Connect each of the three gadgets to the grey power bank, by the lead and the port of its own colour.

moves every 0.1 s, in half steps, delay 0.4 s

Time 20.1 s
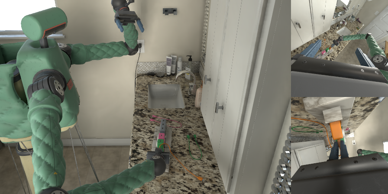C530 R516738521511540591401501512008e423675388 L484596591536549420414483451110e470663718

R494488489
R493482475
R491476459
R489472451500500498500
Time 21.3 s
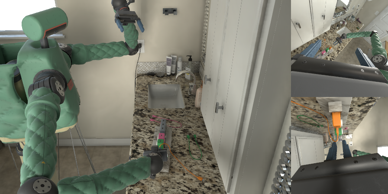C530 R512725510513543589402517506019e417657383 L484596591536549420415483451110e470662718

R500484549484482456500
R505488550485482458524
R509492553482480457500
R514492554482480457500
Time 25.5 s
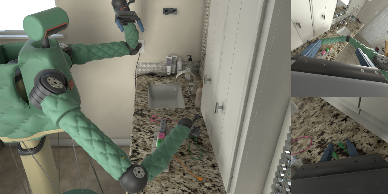C530 R575760584539570560582504442043e483709447 L484596591536549420415483451110e471662718

R498500500
hold
hold
R498498500498500500460
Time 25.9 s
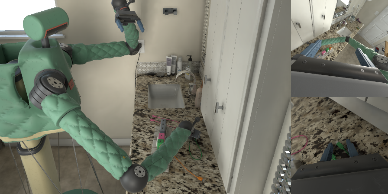C530 R576765585539570559582504442043e483710449 L484597591536549420415483451110e471662718

R498498500498500500460
R498498500500500500460
R496498501500500500476
hold
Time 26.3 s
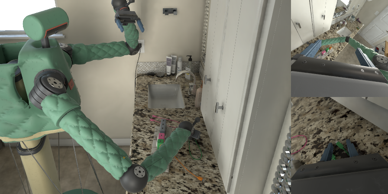C530 R576765585539570559582504442043e483710449 L484596591536549420415483451110e471662718

hold
R498498500
hold
hold
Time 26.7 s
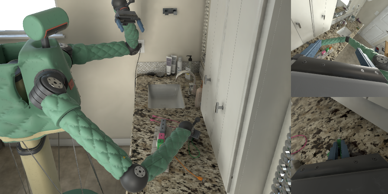C530 R576765585539571559582503442012e483710449 L484596591536549420415483451110e471662718

hold
R498480500
R498458500
R498434500
R494420501500498498500
R488412492489492488500
R478416484479484478500
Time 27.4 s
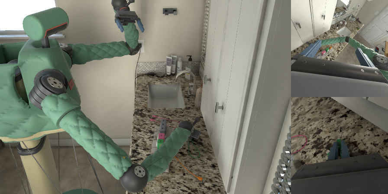C530 R576764585539571559582503442012e483710449 L484597591536549420415483451110e471662718

R471424478474478473500e516446478
R466436475469476470500
R463446469467474470500
R458454468465474473500
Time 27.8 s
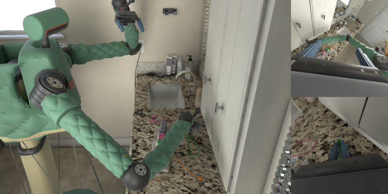C530 R575748584540571558583498444012e485704446 L484596591536549420415483451110e471662718

R456456465463474473500
R454462465464474475500
R452466465464474475500
R449468462462472475500
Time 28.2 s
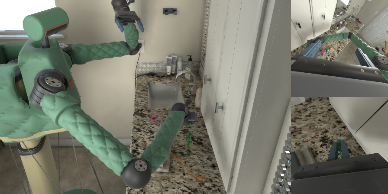C530 R567733577548574548588465467012e486690436 L484596591536549420414483451110e471662718

R449472462460472478500e497458478
R449476462461474480500e498458480
R449480462459474482500e499462484
R447482462457474483500e496468482
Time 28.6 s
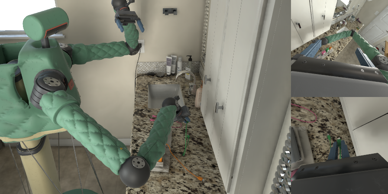C530 R558726570553575538583445492012e484683431 L484596591536549420414483451110e471662718

R446484460457474483500e497466486
R449486462458474487500e497468486
R449490464459474488500
R449492464457474489500
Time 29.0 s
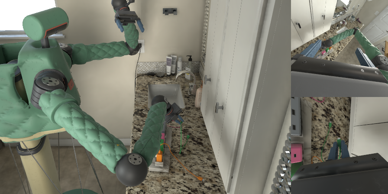C530 R548721562559576527571435527012e482674425 L484596591536549420414483451110e471662718

R449496464457474489500
R454498465457474491500
R454502465455474491500
R458504468458476493500
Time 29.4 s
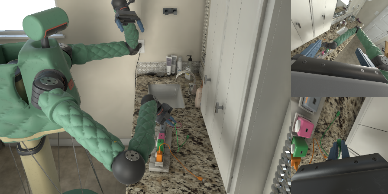C530 R535719552564576514553444564012e480665420 L484596591536549420414483451110e471662718

R463508473460480496500
R467512479463482498500
R474512483467482497500e513492512
R481512486471484498500e513490512
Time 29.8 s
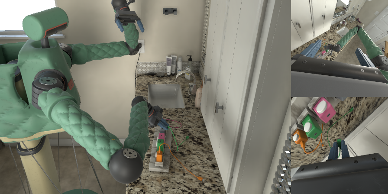C530 R525719544568573503534465588012e479662418 L484596591536549420414483451110e471662718

R483512489475488499500
R486514493482492500500
R489516496490494500500
R493518497496498501500
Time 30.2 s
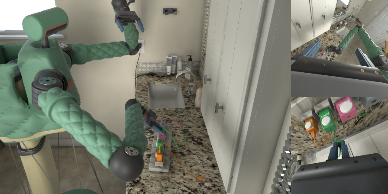C530 R520722538570571493520490598012e480660419 L484596591536549420415483451110e471662718

R496510501
R497502503
hold
hold
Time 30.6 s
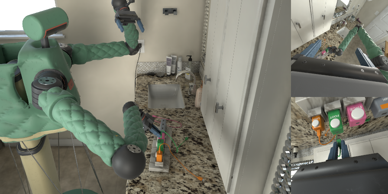C530 R517726537571570489514501599012e481661420 L484596591536549420415483451110e471662718

hold
hold
hold
hold
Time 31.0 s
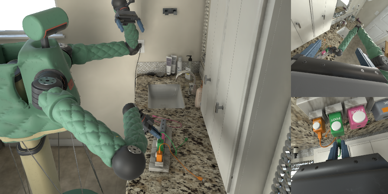C530 R517727537570570489514501599012e481661420 L484596591536549420415483451110e471662718

hold
hold
hold
hold
